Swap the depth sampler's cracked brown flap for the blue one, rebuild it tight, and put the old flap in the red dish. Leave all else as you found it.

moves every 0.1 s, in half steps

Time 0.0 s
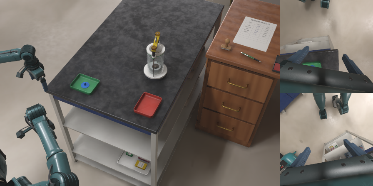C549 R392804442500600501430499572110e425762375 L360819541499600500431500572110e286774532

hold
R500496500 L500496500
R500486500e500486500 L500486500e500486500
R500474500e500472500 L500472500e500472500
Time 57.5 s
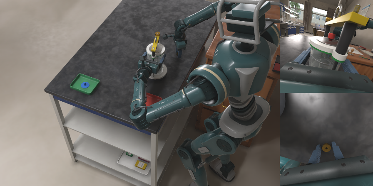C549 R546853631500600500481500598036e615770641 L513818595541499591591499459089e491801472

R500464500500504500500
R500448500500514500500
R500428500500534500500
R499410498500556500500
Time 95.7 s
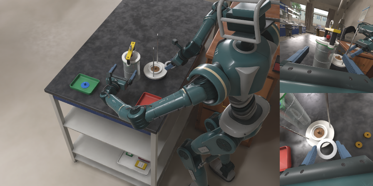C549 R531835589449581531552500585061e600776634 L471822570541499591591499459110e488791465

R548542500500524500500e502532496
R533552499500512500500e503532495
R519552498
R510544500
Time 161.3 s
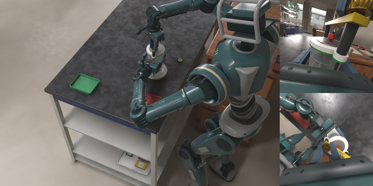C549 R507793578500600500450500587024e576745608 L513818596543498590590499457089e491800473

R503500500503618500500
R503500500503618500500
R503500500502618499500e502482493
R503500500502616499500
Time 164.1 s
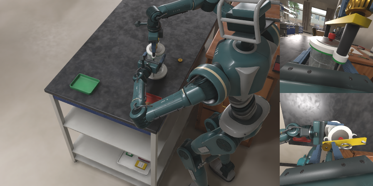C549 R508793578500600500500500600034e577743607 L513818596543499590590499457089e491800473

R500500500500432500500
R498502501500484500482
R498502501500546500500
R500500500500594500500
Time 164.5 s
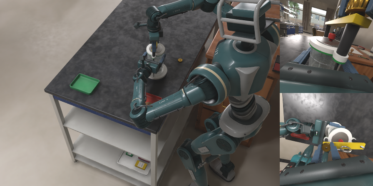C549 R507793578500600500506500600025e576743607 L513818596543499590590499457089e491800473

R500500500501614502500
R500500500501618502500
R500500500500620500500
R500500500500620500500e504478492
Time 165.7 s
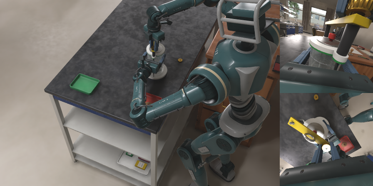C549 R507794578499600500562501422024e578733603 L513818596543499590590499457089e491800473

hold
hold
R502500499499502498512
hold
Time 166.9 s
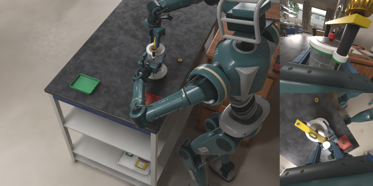C549 R509785579500600500564500423036e580730602 L513818596543499590590499457089e491800473

R536468535500464500500
R555480553500446500500
R569490567499432498500
R575504571499426498500
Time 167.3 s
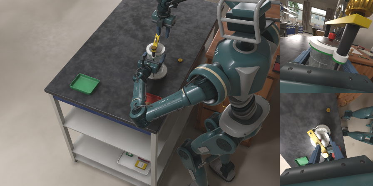C549 R522782592500600500591500457036e591728614 L513818596543499590590499457089e491800473

R571518566499422498500
R564532561500420500500
R559548555500420500500
R554566549499418498500
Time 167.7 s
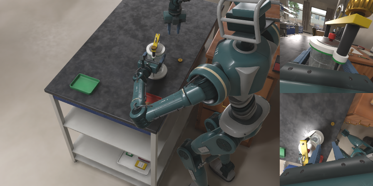C549 R536790605499600500598501517036e605734629 L513818596543499590590499457089e491800473

R552578546500416497500
R545584541500416500500e544546536
R539588536500416500500
R532594528500418500500
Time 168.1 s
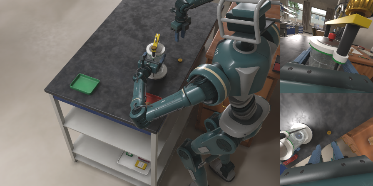C549 R545809613500600500568500573036e615745638 L513818596543499590590499457089e490800473

R523598520499418498500
R514600512499418498500
R507600505500422500500
R503588500500434500500
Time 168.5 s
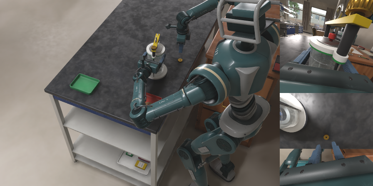C549 R548832616501600500515500599036e616757641 L513818596543499590590499457089e490800473

R500570500500446500500e490532500
R500550500500462500500e492520499
R500530500498478501500e497512500
R500514500498490501500
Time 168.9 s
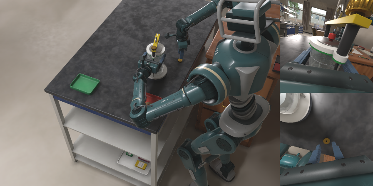C549 R548841616500600499490501599036e615763641 L513818596543499590590499457089e491800473

hold
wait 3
R498506501
R498514501
R500526500
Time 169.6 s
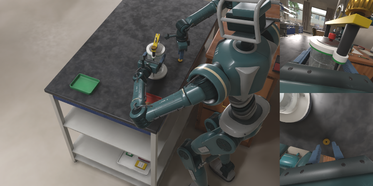C549 R548843616500600499490501599036e614764641 L513818596543499590590499457089e491800473

R500534500
R499534498
R500530500
R500524500
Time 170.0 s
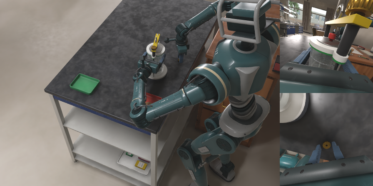C549 R548850616500600499490501599036e613768641 L513818596543499590590499457089e491800473

R500518500
R500510500
R498504501
hold
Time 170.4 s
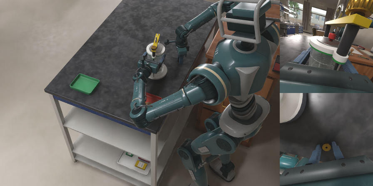C549 R548852616500600499490501599036e613769640 L513818596543499590590499457089e491800473

R500500500
R500500500500500500480
hold
hold
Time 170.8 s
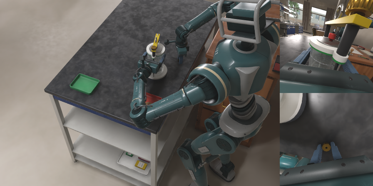C549 R548852616500600499490501599026e613769640 L513818596543499590590499457089e491800473

hold
hold
hold
R500492500
R500482500
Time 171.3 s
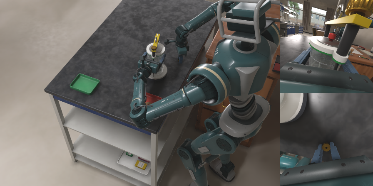C549 R548851616500600499490501599025e613769640 L513818596543499590590499457089e491800473

R500466500500496500500
R500448500500488500500
R498426501500470500500
R498410501500450500500
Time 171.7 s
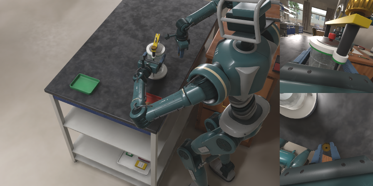C549 R548838616500600500473500596025e615763641 L513818596543499590590499457089e491800473

R498400501499438498500
R497396500499432498500e510448497
R490396498500430500500e498450491
R482400497500428500500e491458489
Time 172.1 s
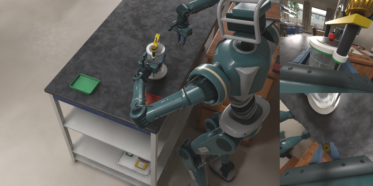C549 R546815615500600500428500570025e617752641 L513818596543499590590499457089e491800473

R472404494499426498500
R461406490499426498500
R450408489500426500500
R443414487500424500500
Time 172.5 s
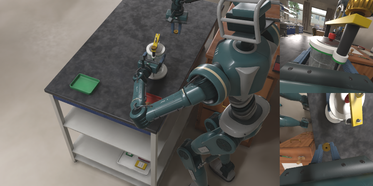C549 R537794613500600500402500520025e610745636 L513818596543499590590499457089e491800473

R439422485500420500500
R433434484498416501500
R428456483498412501500
R425478483500408500500
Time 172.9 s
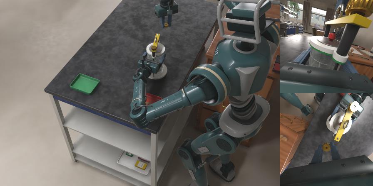C549 R522781609500600499410500456025e596741627 L513818596543499590590499457089e491800473

R433494484500418500500
R449500487500436500500
R469502494501460502500
R486500498500482503500
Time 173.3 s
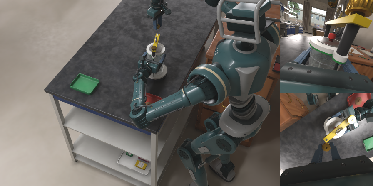C549 R513781607500600500436500423025e585743618 L513818596543499590590499457089e491800473

R496500501
R498500501500498500500
hold
R500500500
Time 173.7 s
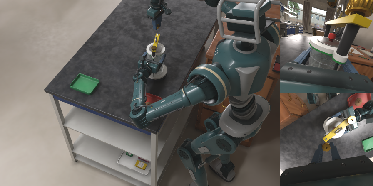C549 R512781607500600500437500422025e585743618 L513818596543499590590499457089e491800473

hold
hold
R500506500
R502512499
R506520498
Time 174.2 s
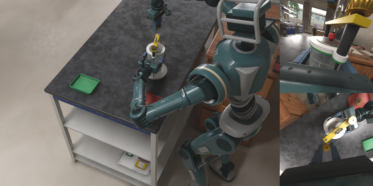C549 R513782606500600500437500422025e585743618 L513818596543499590590499457089e491800473

R507526497500496500500
R506528498500488500500
R502524499500480500500
R500518500500474500500
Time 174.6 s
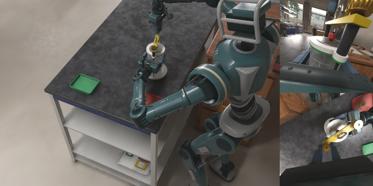C549 R514788606500600500446500416025e586746621 L513818596543499590590499457089e491800473

R500516500500468500500e502502503
R500514500500466500500
R500512500499468498500
R500512500499472498500
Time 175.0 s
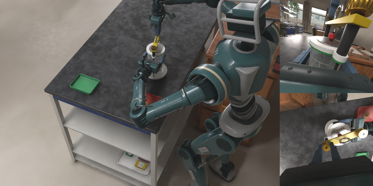C549 R514791606500600500468500405025e586747621 L513818596543499590590499457089e491800473

R500512500500480500500
R500504500500490500500
R503502500
hold
hold
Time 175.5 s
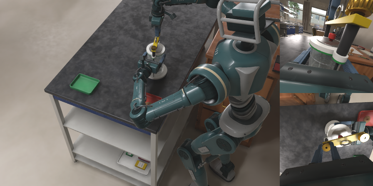C549 R514792606500600500475500403024e586748622 L513818596543499590590499457089e491800473

R502502499500548500500
R502502499500598500500
R503502500500616500500
R501502502502620499500
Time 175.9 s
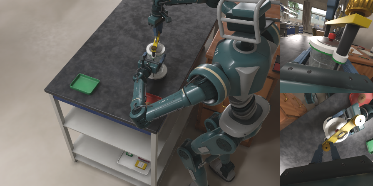C549 R514792606500600500426500433024e587747622 L513818596543499590590499457089e491800473

R501502502502620499500
R503502500502620499500
R503502500502618499500e502484496
R503502500502618499500
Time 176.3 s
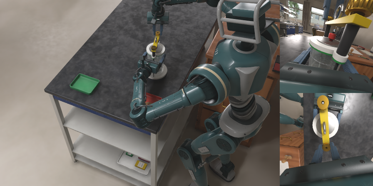C549 R513792606500600500401500517024e587745621 L513818596543499590590499457089e491800473

R504502502502618499500
R504502502502618499500
R504502502502618499500
R503502500502618499500
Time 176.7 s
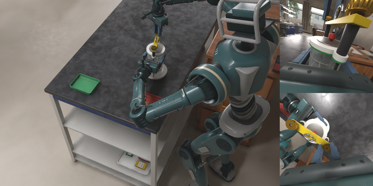C549 R513792606499600500451500587024e587743620 L513818596543499590590499457089e490800474

R503502500502618499500
R504502499502618499500e499482493
R504502499500618497500
R504502499500618497500
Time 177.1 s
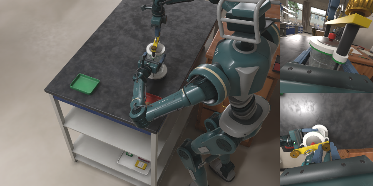C549 R513792606499600500538501593024e588739619 L513818596543499590590499457089e490800474

R504502499500618497500
R504502499500618497500
R503502498500618497500
R503502498500618497500e499478486
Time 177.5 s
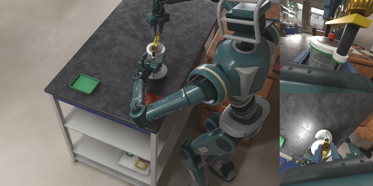C549 R513792606499600500596501528024e588737618 L513818596543499590590499457089e490800474

R503502498500618497500
R503502498500618497500
R503502498500618497500
R502502499500610497500
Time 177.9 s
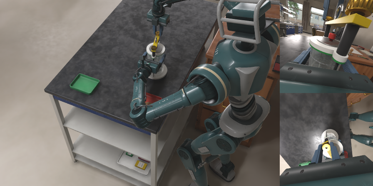C549 R514792606499600500582501443024e589732615 L513818596543498590590499457089e491800474

R502502499500568497500
R502502499500514497510
R502502499499454498500
R500500500498406501500
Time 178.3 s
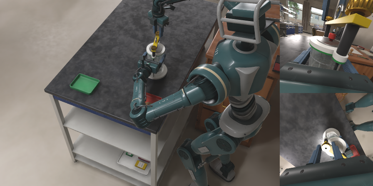C549 R514792606500600500573500432034e588732615 L513818596543499590590499457089e491800474

R500500500498386501500
R500500500499384498500
R498500501500384500500
R500500500500382500500
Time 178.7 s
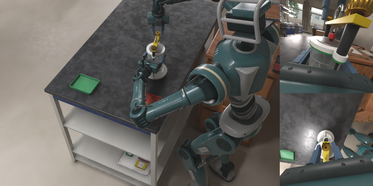C549 R514792606500600500599500513034e588736617 L513818596543499590590499457089e490800474

R500500500500382500500
R500502500497384500500
R498500501497384500500e498510504
R498500501500384500500
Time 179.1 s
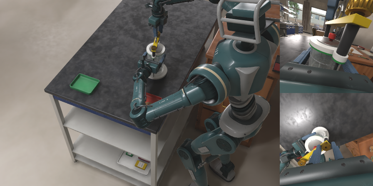C549 R514792606500600499552500585034e588739619 L513818596543499590590499457089e491800473

R500500500500382500500
R500502500497382500500
R500500500498384501500
R500500500498384501500
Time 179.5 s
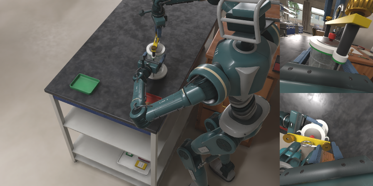C549 R514792606500600500466500594034e588742620 L513818596543499590590499457089e491800473

R500500500499382498500
R500502500499382498500
R499500498498384501500
R500500500498384501500
